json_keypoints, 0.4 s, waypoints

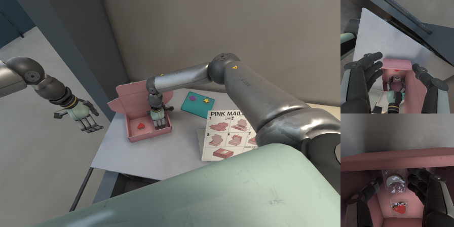R 542 -71 22, 5 0 -100, -100 1 -5, 56, tips 0 -43 145, 23 31 146, 0 31 146, -23 31 146. L 532 229 188, -1 -17 -99, 100 -1 -1, 67, tips 0 44 145, 23 -41 147, 0 -41 147, -23 -41 147. Base. Head -17 56. Camera 123 -20 733, 53 -16 -83, -30 -96 0
{"right": {"points": [535.3, -71.3, 141.6, 579.9, -71.9, 23.9, 503.8, -71.0, 19.7], "thumb": [0.0, -42.9, 144.6], "index": [23.0, 31.0, 146.0], "middle": [0.0, 31.0, 146.0], "ring": [-23.0, 31.1, 145.9]}, "left": {"points": [533.6, 249.4, 306.3, 575.7, 228.4, 187.6, 488.4, 229.1, 188.6], "thumb": [0.0, 43.7, 144.8], "index": [23.0, -41.0, 146.6], "middle": [0.0, -41.3, 146.7], "ring": [-23.0, -41.2, 146.7]}, "base": [0.0, 0.0, 0.000], "head": [-0.301, 0.983]}

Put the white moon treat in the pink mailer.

{"right": {"points": [534.2, -71.1, 184.1, 587.8, -71.8, 66.9, 493.9, -70.8, 61.7], "thumb": [0.0, -48.6, 144.6], "index": [23.0, 42.9, 146.0], "middle": [0.0, 43.0, 146.0], "ring": [-23.0, 43.0, 145.9]}, "left": {"points": [533.8, 249.1, 306.2, 576.1, 228.3, 187.5, 488.4, 229.0, 188.5], "thumb": [0.0, 43.9, 144.8], "index": [23.0, -41.1, 146.6], "middle": [0.0, -41.7, 146.7], "ring": [-23.0, -41.3, 146.8]}, "base": [-0.1, 0.1, 0.000], "head": [-0.298, 0.984]}
